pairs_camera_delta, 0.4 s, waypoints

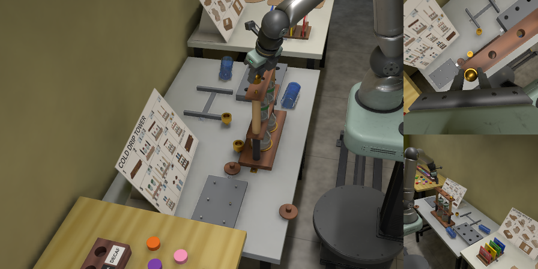R 171 -184 1403, -14 53 83, 77 -47 43, 31. Camera 1217, -8 -74 -67

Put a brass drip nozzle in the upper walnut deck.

position x=+2 y=+12 z=+16 rotation rx=+0.1 ry=-1.9 rz=-1.9 grip=-30
